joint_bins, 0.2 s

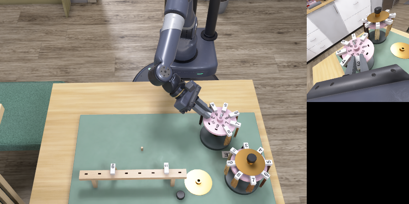R joints 15 33 75 60 72 80, 606 43 144, 35 76 -55, 91 -42 -1, 14. Torso joints 268. Base. Camera 1304 -160 1144, -60 1 -80, 1 100 0

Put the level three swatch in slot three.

128 128 128 128 128 128 20 128 128 128 128
